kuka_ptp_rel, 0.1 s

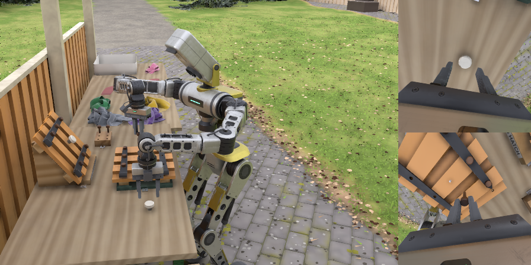R joints 99 24 -81 102 101 -101 49, 393 -51 168, 0 -1 -100, 51 -86 0, 18. L joints 84 42 -78 69 83 -95 -93, 551 299 69, 0 0 -100, -88 48 0, 55. Torso joints 370. Base. Camera 1168 1409 818, -56 -74 -37, -80 61 1

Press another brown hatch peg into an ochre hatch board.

R: PTP_REL {A1 0.18, A2 -4.22, A3 -0.08, A4 -2.66, A5 -0.25, A6 0.24, A7 1.53}
R: GRIP(0.0)
L: PTP_REL {A1 0.01, A2 0.04, A3 0.01, A4 0.10, A5 0.00, A6 -0.02, A7 0.06}
